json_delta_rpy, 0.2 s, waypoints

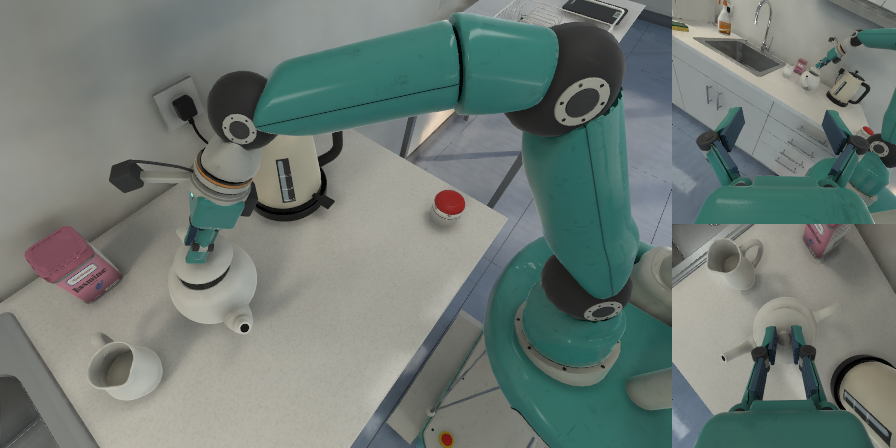R 406 -650 1087, 42 -26 -87, -53 -85 0, 18. L 388 61 1153, 37 -92 -11, -86 -38 33, 96. Camera 459 -349 1498, -43 -36 -83, -65 76 1

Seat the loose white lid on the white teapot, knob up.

{"right": {"position": {"x": 5.9, "y": -4.1, "z": -12.2}, "rotation": {"roll": -0.2, "pitch": -0.3, "yaw": 0.0}, "grip": 0.09}, "left": {"position": {"x": -0.5, "y": 0.2, "z": 0.2}}}
